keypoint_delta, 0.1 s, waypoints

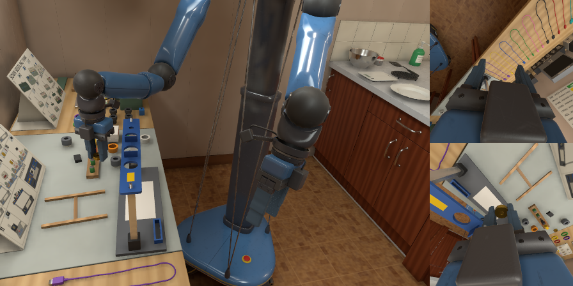R -300 558 806, 0 100 2, -96 -1 27, 27. L 134 445 480, -23 94 -23, -59 -33 -74, 67. Base. Camera 813, 4 52 85, 100 -8 0

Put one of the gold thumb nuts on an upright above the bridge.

R561470429473500510523500494 L500499500500501501501500500 B500499500
